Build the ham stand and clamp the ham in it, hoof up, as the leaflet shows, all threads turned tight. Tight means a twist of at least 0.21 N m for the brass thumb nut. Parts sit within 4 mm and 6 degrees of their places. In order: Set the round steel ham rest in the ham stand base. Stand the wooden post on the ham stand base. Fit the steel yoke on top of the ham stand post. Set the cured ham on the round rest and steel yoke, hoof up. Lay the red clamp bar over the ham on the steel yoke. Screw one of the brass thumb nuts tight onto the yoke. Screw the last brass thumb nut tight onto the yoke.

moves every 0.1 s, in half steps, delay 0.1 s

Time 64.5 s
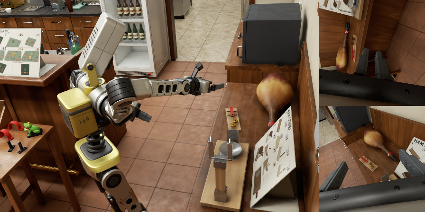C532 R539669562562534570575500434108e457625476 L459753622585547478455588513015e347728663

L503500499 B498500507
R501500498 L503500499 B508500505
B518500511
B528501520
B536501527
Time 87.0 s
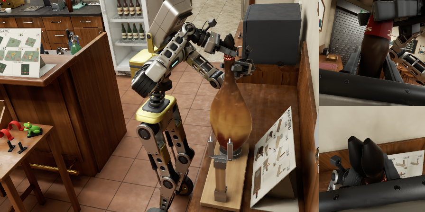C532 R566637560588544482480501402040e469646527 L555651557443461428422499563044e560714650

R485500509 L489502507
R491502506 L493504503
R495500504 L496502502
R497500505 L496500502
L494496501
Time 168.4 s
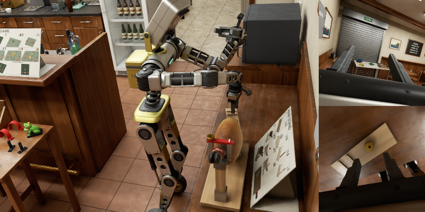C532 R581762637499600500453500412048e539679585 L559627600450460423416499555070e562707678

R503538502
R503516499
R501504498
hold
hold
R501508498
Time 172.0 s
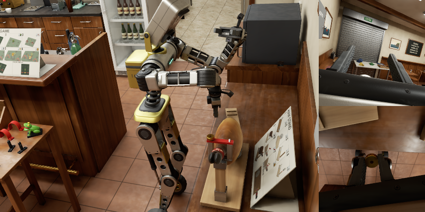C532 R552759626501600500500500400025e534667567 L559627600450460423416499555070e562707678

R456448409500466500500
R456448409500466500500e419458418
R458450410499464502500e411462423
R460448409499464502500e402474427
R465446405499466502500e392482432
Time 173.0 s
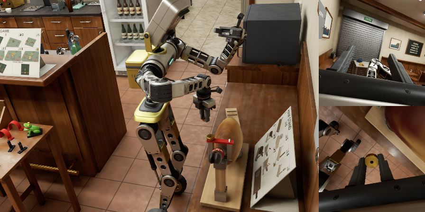C532 R532730577501600501561500421025e483658526 L559627600450461423416499555070e563707678

R489444401499466502500e422526489
R493444399499464502500e439522495
R497442399499464502500e454518497
R502442400500466500500e469512500
R505442402500466500500e483502501
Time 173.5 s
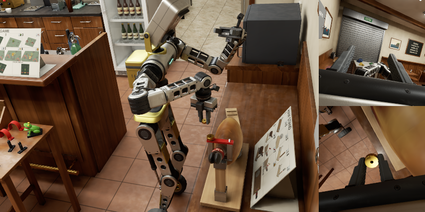C532 R530715551501600501583500445025e463664522 L559627600450461423416499555070e562707678

R508442401497466501500e499492502
R509440399497466501500e503486502
R511440400497466501500
R509442402500466500500
R509442402500466500500
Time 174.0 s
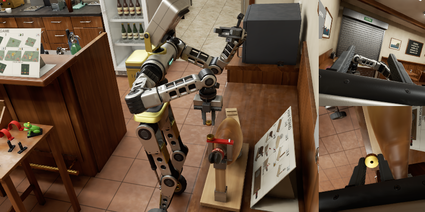C532 R532701527501600501596500470025e462662523 L559627600450460423416499555070e562707678

R511442400498466499500e535462508
R511444403497466501500e546454513
R517450409497466501500
R524460413497466501500
R541488434498468499500
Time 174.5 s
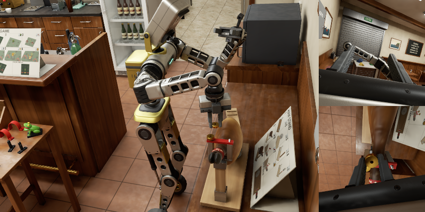C532 R536685499501600501600499505025e473653526 L559627600450460423416499555070e562707678

R557518458498472499500
R547534478499482502500
R525532490
R508520495498498499500
hold
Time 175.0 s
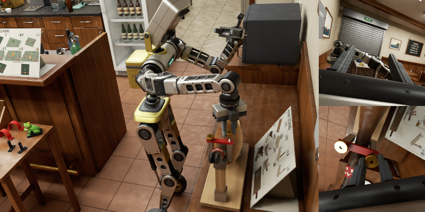C532 R546688489500600501597500525025e490652530 L559627600450460423416499555070e563707678

hold
hold
R502504501
R503508499502500501500
R503514499
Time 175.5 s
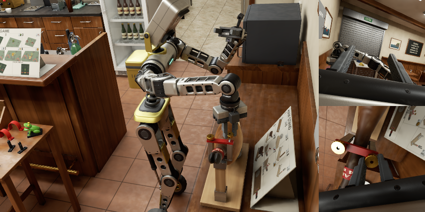C532 R546689489500600500597500526025e490652530 L559627600450460423416499555070e562707678

R502516501
R500514500
R498516499
hold
hold
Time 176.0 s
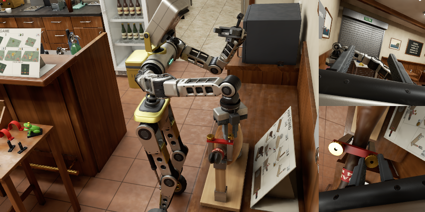C532 R547691489501600500597499526025e490653529 L558627600450460423416500555070e562707678

R498516499
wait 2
R498510499
R498506499
R498500499
R497494498
hold
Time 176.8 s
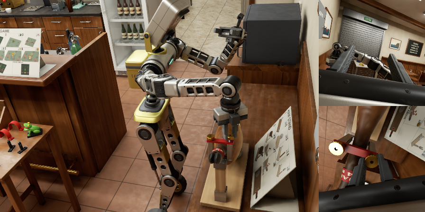C532 R547691489500600501597500526025e490653530 L559627600450460423416499555070e562707678

R500494500
hold
hold
R500502500
R500504500
R500508500
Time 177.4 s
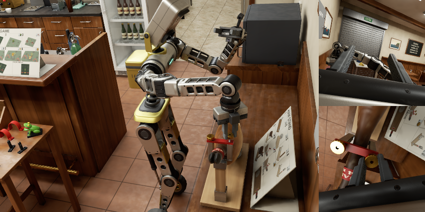C532 R546690488500600501597500526025e490653530 L559627600450460423416499555070e563707678

R500510500
R500510500
R500510500
R500508500
R500504500
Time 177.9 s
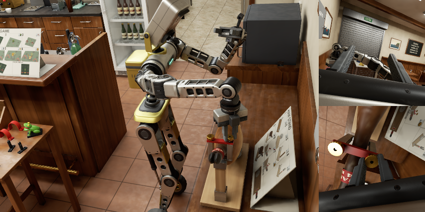C532 R546692488500600501597500526025e489654529 L559627600450460423416499555070e563707678

R500502500
hold
hold
R500502500500516500500
R499504497500538500500
R499504497500568500500
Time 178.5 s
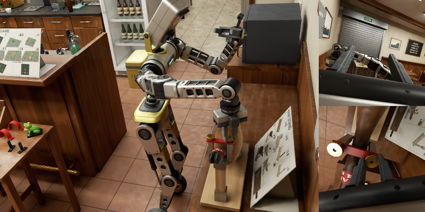C532 R546693488500600501598500521025e489654529 L559627600450460423416499555070e562707678

R499504497499592502500
R501504498499602502500
R501504498499606502500e499494502
R499504497500606500500
R499504497500606500500
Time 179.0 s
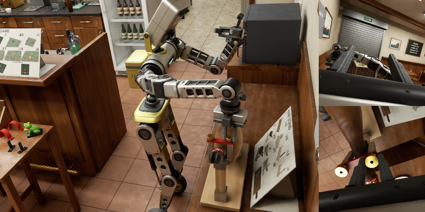C532 R546693488500600501583501444025e490654529 L559627600450460423416499555070e562707678

R501504498499606502500
R501504498499606502500
R499504497499606502500
R499502497499606502500
R499502497499606502500e501492503
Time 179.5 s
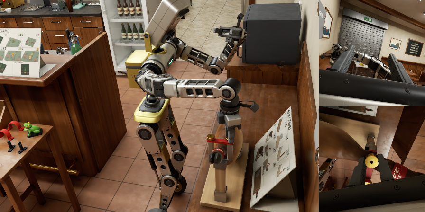C532 R546693488500600501501501400025e489653529 L559627600450460423416499555070e562707678

R499502497499606502500
R499502497499606502500
R499502497499606502500
R499502497499606502500
R499502497501604503500
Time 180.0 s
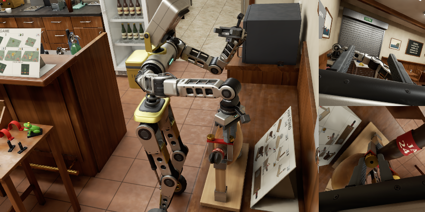C532 R546693488500600501423501436025e489652530 L559627600450460423416499555070e563707678

R499502497501604503500
R499502497499606502500
R498502499499606502500
R498502499499604502500
R499502497501604503500
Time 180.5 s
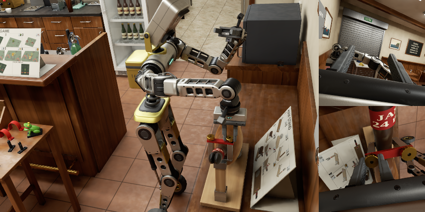C532 R546693488500600501408500538025e489652530 L559627600450460423416499555070e563707678

R499502497501606503500
R498502499499606502500
R498502499499604502500
R498502499501604503500
R501502498501590503513
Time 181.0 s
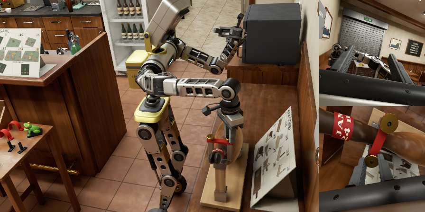C532 R546693488500600501480499598025e489652530 L559627600450460423416499555070e563707678

R500502500499516502500
R500502500498438499500
R500500500499398497500
R500500500500390500500
R500500500500392500500
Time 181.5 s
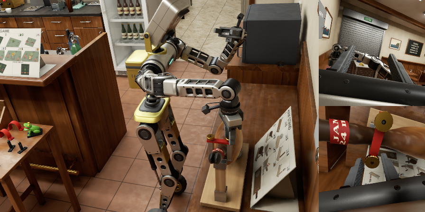C532 R546693488500600501474499597038e489652530 L559627600450460423416499555070e563707678

R502500501501392498500
R500500500499390497500
R500500500499390497500
R500500500498392499500
R500500500500392500500
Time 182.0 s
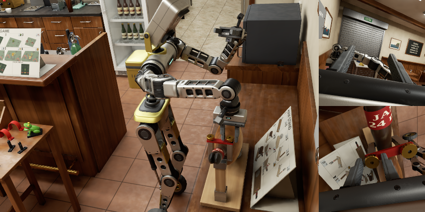C532 R546693488500600501404500528038e489653529 L559627600450460423416499555070e563707678

R500500500500390500500
R500500500499390497500
R500500500499392497500
R500500500500392500500
R500500500500390500500
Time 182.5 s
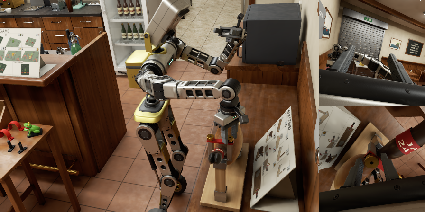C532 R546693488501600501425501433038e489655529 L559627600450460423416499555070e563707678

R502500501501390498500
R500500500499392497500e496496500
R500500500499392497500
R500500500500392500500
R498500499500390500500
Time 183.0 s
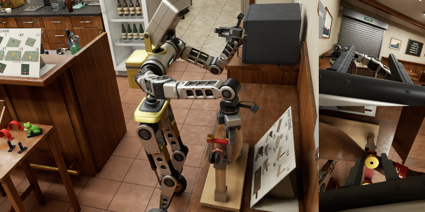C532 R546693488500600501517501402038e489655529 L559627600450460423416499555070e563707678

R500500500501390498500
R500500500499392497500
R501500498499392497500
R500500500500390500500
R500500500500390500500
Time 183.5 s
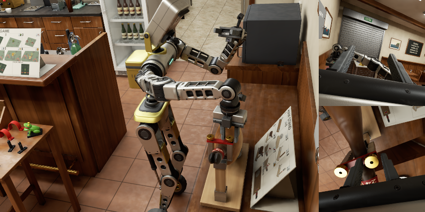C532 R546693488500600501593500463038e489656528 L559627600450460423416499555070e563707678

R500500500498392499500
R500500500499392497500
R500500500501398498500e501494503
R500500500500436500500
hold
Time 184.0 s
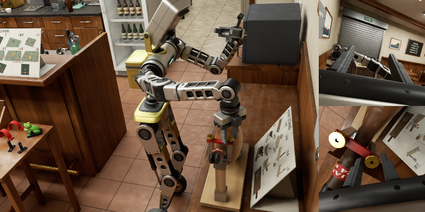C532 R546694488500600501581499558038e489656528 L559627600450461423416499555070e563707678

R500500500500496500500
hold
hold
R500500500500546500462
R500500500499594502500
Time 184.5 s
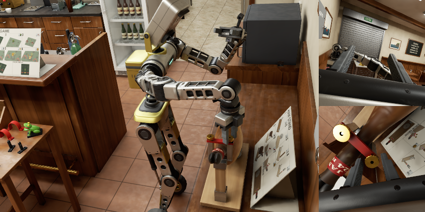C532 R546693488500600501575499566038e489656529 L559627600450460423416499555070e563707678

R500500500501610503500
R500500500502606501500
R500500500500582500500
R500502500499560502500
R500502500500570500500
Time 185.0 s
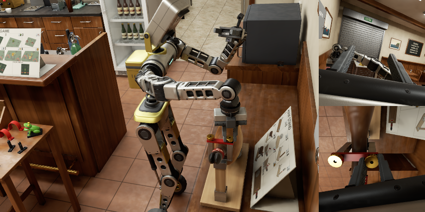C532 R546693488500600501599500486025e489656528 L559627600450460423416499555070e563707678

R500502500500590500500
R500502500499602502500
R501502498499606502500
R501502498500606500500e497494501
R501502498500604500500
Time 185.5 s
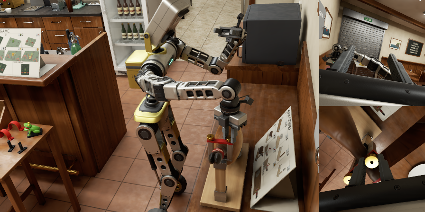C532 R546693488500600501557501418025e490656529 L559627600450460423416499555070e563707678

R501502498499604502500
R501502498499606502500
R501502498499606502500
R501502498499606502500
R501500498499606502500
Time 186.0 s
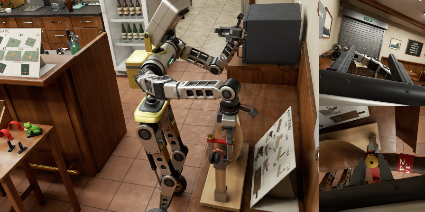C532 R546693488500600502463501407025e490655529 L559627600450460423416499555070e562707678

R501500498499606502500
R499500497499606502500e496492502
R499500497499606502500
R499500497499606502500
R499500497499606502500
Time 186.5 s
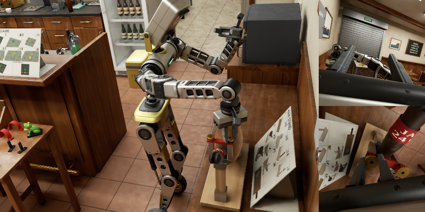C532 R546694488500600502402500479025e489654529 L559627600450460423416499555070e562707678

R498500499499606502500
R498500499499606502500
R499500497499604502500
R499500497499604502500
R498500499499606502500
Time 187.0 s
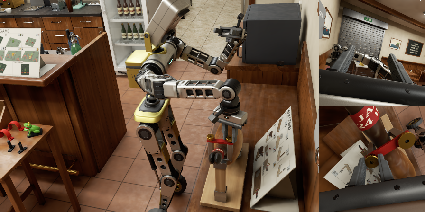C532 R546694488500600502428499570025e489654529 L559627600450460423416499555070e562707678

R498500499499606502500e499492502
R498500499501606503500
R498500499501592503513
R498500499499516502500
R500500500498436499500
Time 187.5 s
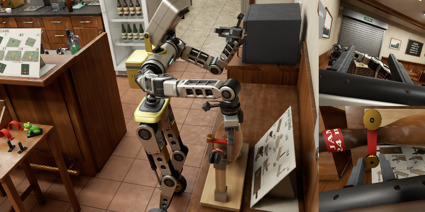C532 R546694488501600502508498600030e489653529 L559627600450460423416499555070e563707678

R502500501500398500500
R502500501500392500500
R500500500498392499500
R498500499499390497500
R500500500501390498500e502498501
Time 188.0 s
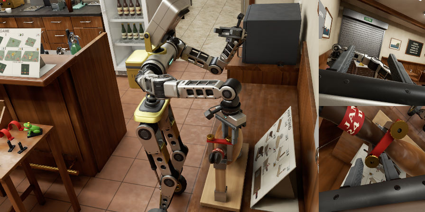C532 R546694488500600501438499579038e489654529 L559627600450460423416499555070e563707678

R502500501500392500500
R502500501498392499500
R500502500501390498500
R499500497501390498500
R500500500499392497500
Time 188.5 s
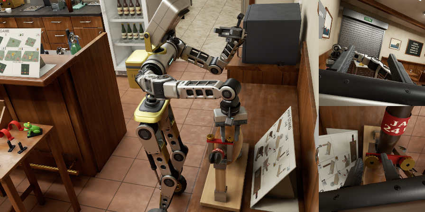C532 R546694488500600501401500489038e489654529 L559627600450460423416499555070e562707678

R500500500499392497500
R500500500498390499500
R500500500500390500500
R500500500500392500500e503496502
R500500500499392497500
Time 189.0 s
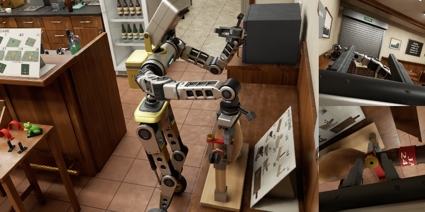C532 R546694488500600501458501409038e489655529 L559627600450460423416499555070e562707678

R502498501499390497500
R500500500500390500500
R500500500500392500500
R500500500501392498500
R500500500501390498500
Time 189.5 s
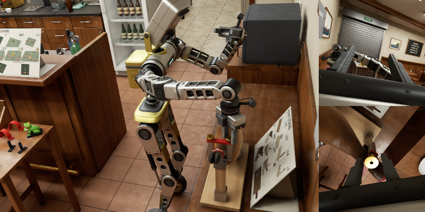C532 R546694488500600501555501416038e489655529 L559627600450460423416499555070e562707678

R500500500498390499500
R500500500498392499500
R500500500501392498500
R500500500501392498500e502496501
R500500500500390500500
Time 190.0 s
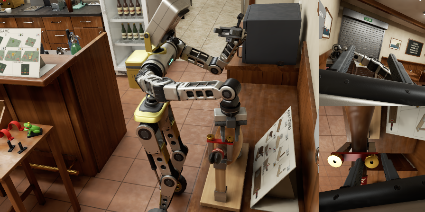C532 R546694488500600501600500503038e489656528 L559627600450460423416499555070e562707678

R500500500498398499500
R500502500501436498500
R498500499500478500500
R500500500
R500500500500500500500
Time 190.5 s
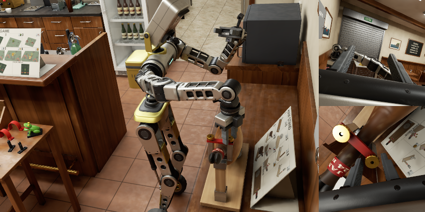C532 R546694488500600501575499566038e489656528 L559627600450461423416499555070e562707678

R500500500
hold
R500500500500508500462
R500500500500546500500
R500500500499588502500
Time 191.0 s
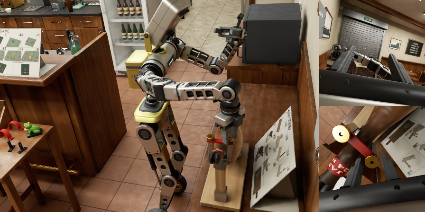C532 R546694488500600501577499564038e489656528 L559627600450460423416499555070e562707678

R500500500499608502500
R500500500499606502500
R500500500500582500500
R500500500500560500500
R500502500500568500500e497492501
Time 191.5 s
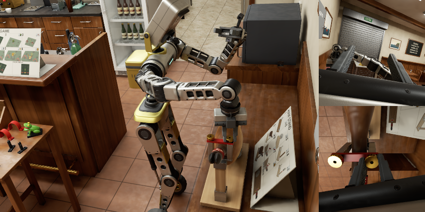C532 R546694488500600501599500485025e489656528 L559627600450460423416499555070e562707678

R500502500500590500500
R501502498499602502500
R501502498499606502500
R501500498499606502500
R501500498499606502500
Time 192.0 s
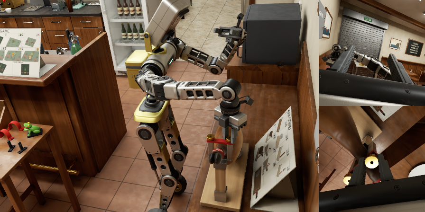C532 R546694488500600502557501418025e489655529 L559627600450460423416499555070e562707678

R501500498499604502500
R501500498499604502500
R501500498499606502500
R501500498499606502500
R500500500499606502500e496492502
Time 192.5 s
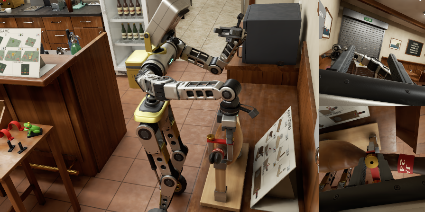C532 R546694488500600502463502407025e490655529 L559627600450460423416499555070e562707678

R498500499499606502500
R499500497499606502500
R499500497498604503500
R499500497498604503500
R498500499499606502500
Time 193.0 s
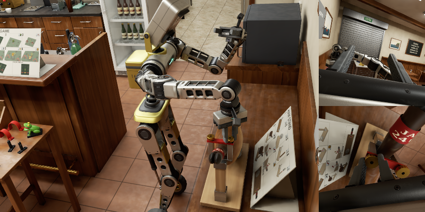C532 R546694488500600502402501479025e489654529 L559627600450460423416499555070e563707678

R498500499499606502500
R498500499501606503500
R499500497501606503500
R498500499501606503500e501492503
R498500499499606502500
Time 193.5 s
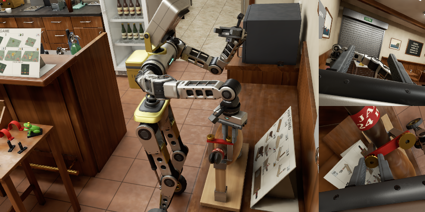C532 R546694488500600502428499570025e489654529 L559627600450460423416499555070e563707678

R498500499499604502500
R498500499501604503500
R500500500501592503513
R500500500499518502500
R500500500498436499500
